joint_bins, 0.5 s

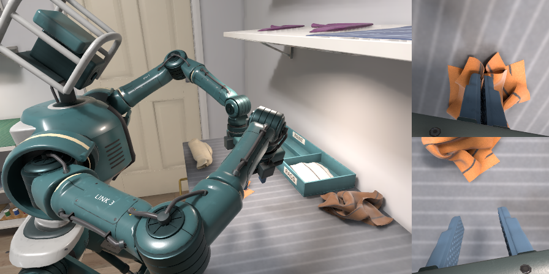R joints 88 46 -76 97 106 -83 -52, 479 -138 116, -1 42 -91, 97 21 9, 44. L joints 118 10 -125 85 123 -67 66, 486 36 61, 0 -1 -100, 11 -99 1, 3. Torso joints 267. Base. Camera 303 -709 498, 10 92 -39, 99 -13 -7

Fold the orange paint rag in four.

120 138 135 131 138 138 126 101 142 134 141 138 118 114 89 10 128 128 128 128
